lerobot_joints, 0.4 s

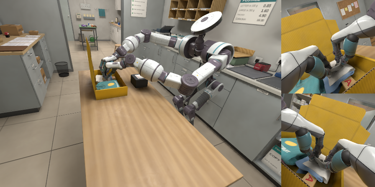R joints -44 141 68 82 52 -22 66, 1011 -142 69, 36 26 -90, 89 19 41, 0, tips 20 50 154, 32 65 156, 5 63 155. L joints 108 21 -66 79 34 -51 52, 1007 -69 68, 35 -25 -90, -90 18 -40, 0, tips 19 -52 153, 30 -66 155, 7 -65 154. Torso joints 294. Base. Camera 1177 952 525, -37 -77 -52, -92 39 7
{"right_j1.pos": -43.7, "right_j2.pos": 140.5, "right_j3.pos": 67.5, "right_j4.pos": 82.5, "right_j5.pos": 52.3, "right_j6.pos": -22.4, "right_j7.pos": 65.7, "right_grip.pos": 0, "right_thumb_x.pos": 19.6, "right_thumb_y.pos": 50.0, "right_thumb_z.pos": 153.6, "right_index_x.pos": 31.6, "right_index_y.pos": 64.9, "right_index_z.pos": 155.7, "right_middle_x.pos": 5.1, "right_middle_y.pos": 63.5, "right_middle_z.pos": 155.0, "left_j1.pos": 107.7, "left_j2.pos": 20.6, "left_j3.pos": -66.5, "left_j4.pos": 78.5, "left_j5.pos": 33.7, "left_j6.pos": -51.1, "left_j7.pos": 51.5, "left_grip.pos": 0, "left_thumb_x.pos": 19.5, "left_thumb_y.pos": -51.7, "left_thumb_z.pos": 152.9, "left_index_x.pos": 30.2, "left_index_y.pos": -66.4, "left_index_z.pos": 155.2, "left_middle_x.pos": 6.8, "left_middle_y.pos": -65.2, "left_middle_z.pos": 154.1, "t1.pos": 293.9, "forward.pos": 0.0, "left.pos": 0.0, "turn_left.pos": 0.0}

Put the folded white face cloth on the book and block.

{"right_j1.pos": -38.1, "right_j2.pos": 143.0, "right_j3.pos": 60.7, "right_j4.pos": 80.4, "right_j5.pos": 71.3, "right_j6.pos": -23.0, "right_j7.pos": 53.7, "right_grip.pos": 0, "right_thumb_x.pos": 21.3, "right_thumb_y.pos": 48.7, "right_thumb_z.pos": 153.4, "right_index_x.pos": 29.1, "right_index_y.pos": 67.2, "right_index_z.pos": 154.6, "right_middle_x.pos": 5.7, "right_middle_y.pos": 66.3, "right_middle_z.pos": 154.0, "left_j1.pos": 110.2, "left_j2.pos": 19.9, "left_j3.pos": -66.9, "left_j4.pos": 76.3, "left_j5.pos": 41.2, "left_j6.pos": -55.6, "left_j7.pos": 47.8, "left_grip.pos": 0, "left_thumb_x.pos": 21.5, "left_thumb_y.pos": -46.5, "left_thumb_z.pos": 153.0, "left_index_x.pos": 29.7, "left_index_y.pos": -68.6, "left_index_z.pos": 154.3, "left_middle_x.pos": 5.9, "left_middle_y.pos": -69.0, "left_middle_z.pos": 154.5, "t1.pos": 294.1, "forward.pos": 0.0, "left.pos": -0.1, "turn_left.pos": 0.0}
